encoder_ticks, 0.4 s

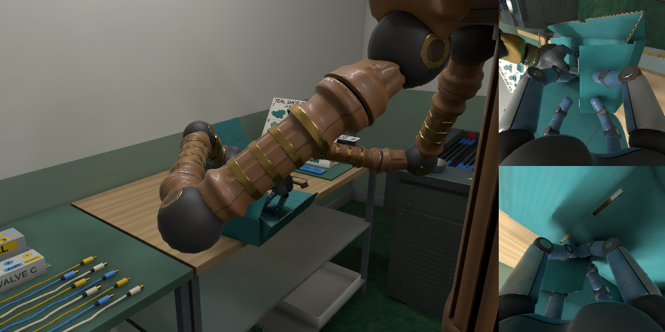R joints 62 30 -96 108 17 -78 -52, 667 -125 17, 46 11 -88, -8 99 8, 4, tips 0 -19 172, 11 -11 169, -1 4 174, -9 -5 178. L joints 59 55 -95 111 81 -61 7, 608 35 167, 6 -69 -72, -75 44 -49, 65, tips 0 42 179, 42 0 179, 0 -43 179, -41 0 179. Torso joints 463. Base. Camera -146 939 642, 59 -73 -33, -78 -62 -1
2756,2384,958,3279,2239,1156,1456,4,0,-19,172,11,-11,169,-1,4,174,-9,-5,178,2716,2674,962,3307,2971,1352,2124,65,0,42,179,42,0,179,0,-43,179,-41,0,179,463,0,0,2048

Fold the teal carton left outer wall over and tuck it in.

2768,2376,946,3263,2242,1184,1450,0,0,-10,167,0,0,162,0,-20,156,23,0,153,2698,2677,946,3308,2927,1346,2164,44,0,29,179,30,0,179,0,-30,179,-29,0,179,462,0,0,2048
